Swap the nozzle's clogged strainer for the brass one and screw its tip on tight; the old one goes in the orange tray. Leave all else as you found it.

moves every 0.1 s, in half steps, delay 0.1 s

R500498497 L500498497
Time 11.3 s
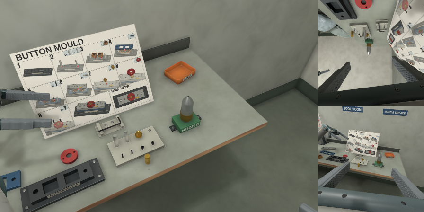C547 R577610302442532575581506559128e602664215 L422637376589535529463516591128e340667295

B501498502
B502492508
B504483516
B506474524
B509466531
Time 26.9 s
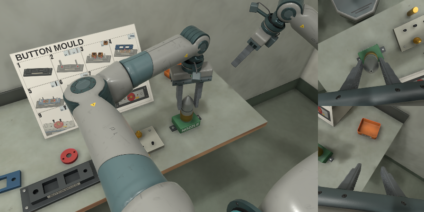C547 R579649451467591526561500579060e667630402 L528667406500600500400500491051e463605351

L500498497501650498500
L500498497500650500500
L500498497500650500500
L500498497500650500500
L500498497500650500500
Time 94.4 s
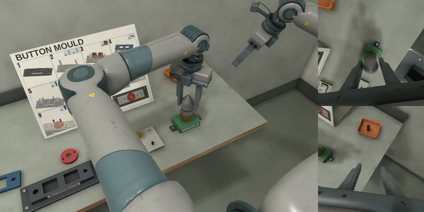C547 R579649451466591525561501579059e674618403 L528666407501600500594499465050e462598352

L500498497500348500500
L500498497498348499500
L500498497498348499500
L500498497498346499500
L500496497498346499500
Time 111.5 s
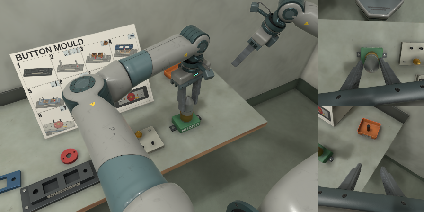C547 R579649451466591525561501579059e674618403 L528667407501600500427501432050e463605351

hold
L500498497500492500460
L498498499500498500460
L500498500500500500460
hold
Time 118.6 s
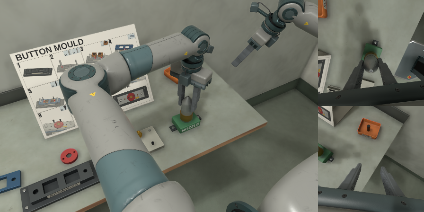C547 R579649451466591525561500579059e674618403 L528667407500600500579500438041e463597352

hold
hold
hold
L501498496500508500500
L501498496500516500500
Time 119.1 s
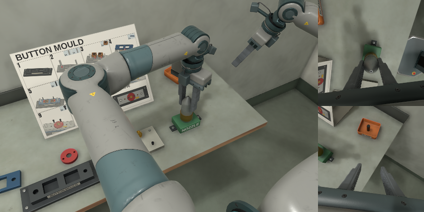C547 R579649451466591525561501579059e675618403 L528667407500600500574500433041e463597352

hold
hold
hold
hold
hold
L500498497501502498510
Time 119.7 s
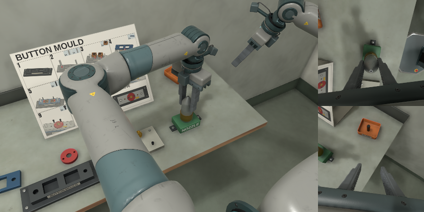C547 R579649451466591525561501579059e674618403 L528667407500600500569500428040e463597352

hold
L500498497
hold
L500498497500476500500
L500498497498434499500
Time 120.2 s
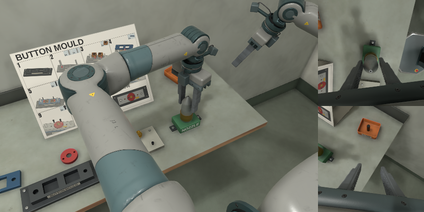C547 R579649451466591525561501579059e675618402 L528667407501600500568500427050e462597352

L500498497498392499500
L500498497498368499500
L500498497500358500500
L500498497500356500500
L500498497500378500500
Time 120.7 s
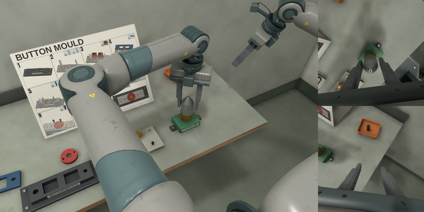C547 R579649451466591525561501579059e674618403 L528667407501600500599499484050e462598352

L500498497498420499500
hold
hold
L500498497500496500460
L500498497500498500460
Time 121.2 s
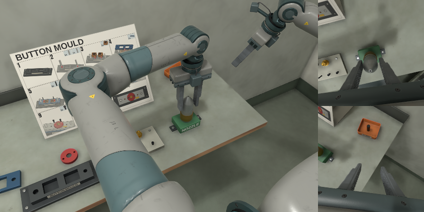C547 R579649451466591525561501579059e674618403 L528667407501600500593499537050e462598352

L503498500500500500460
hold
L501498498501522498500
L501498498501562498500
L501498498503602500500
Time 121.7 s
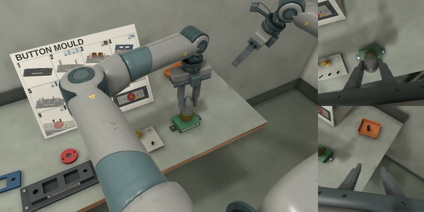C547 R579649451466591525561500579059e674618403 L528667406501600499594500534041e463598352

L501498498503628500500
L502498497503638500500
L502498497501644498500
L502498497501620498500
L501498496501580498500
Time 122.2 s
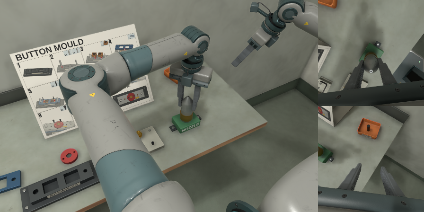C547 R579649451466591525561501579059e675618403 L528667407500600500588500453041e463597352

hold
hold
hold
hold
hold
L502496497498508499500
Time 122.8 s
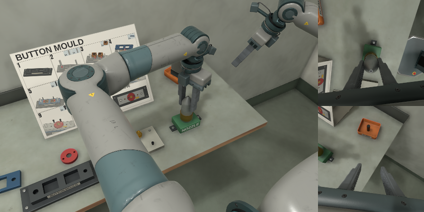C547 R579649451466591525561500579059e674618403 L528667407500600501574500432041e462597352

L502496497498516499500
hold
L501498496500510500500
hold
hold
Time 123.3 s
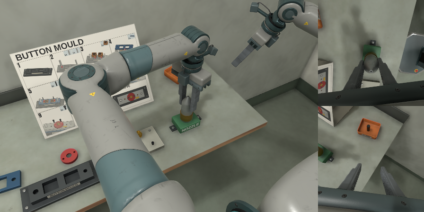C547 R579649451466591525561501579059e674618403 L528667407500600500569500428040e463597352

hold
L500498497500500500535
hold
hold
hold
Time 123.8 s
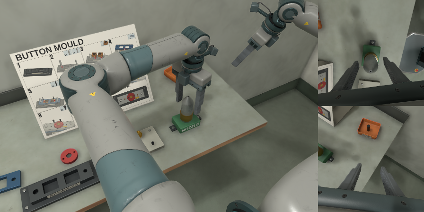C547 R579649451466591525561500579059e675618403 L528667407500600500569500427075e463597352

L500486497501498498500
L500466497501492498500
L498438496500486500500
L498414496500478500500
L497400493503474500503
L498398486506474499500
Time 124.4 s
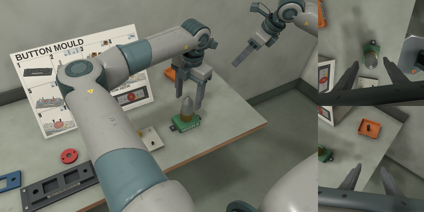C547 R579649451466591525561501579059e674618403 L528658406501600500574500433076e462590352

L498410472516478499506
L495432455527486497500
L495452441537494496508
L494462432542498495500
L495466431542500495505
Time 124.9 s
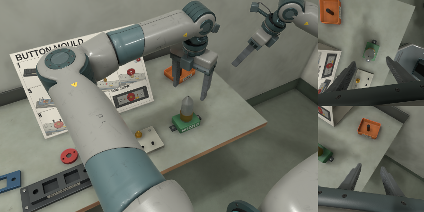C547 R579649451466591525561501579059e674618403 L527644401501599513581507442092e455583347

L497470434539500496500
L497474444534500497503
L498480454527500497500
L497486469518500498500
hold
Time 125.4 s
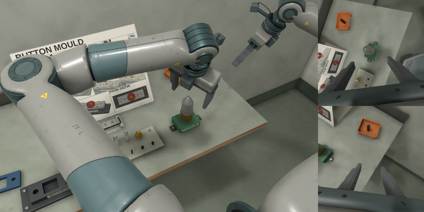C547 R579649451466591525561501579059e675618402 L527638390503592539582520446100e444582338

L500494490
hold
hold
hold
hold
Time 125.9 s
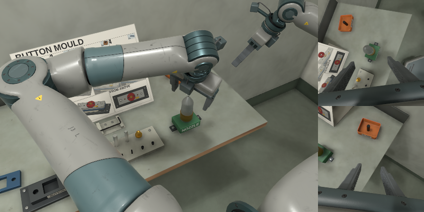C547 R579649451466591525561501579059e675618403 L527637388504591542582522447100e443581336

hold
hold
hold
hold
hold
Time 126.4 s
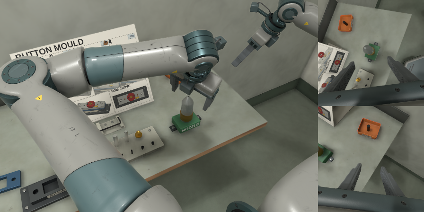C547 R579649451466591525561501579059e674618403 L527637388504591542582522447100e443581336

hold
hold
hold
hold
hold
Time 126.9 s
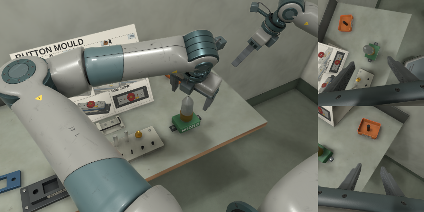C547 R579649451466591525561501579059e674618403 L527637388504591542582522447100e443581336

done
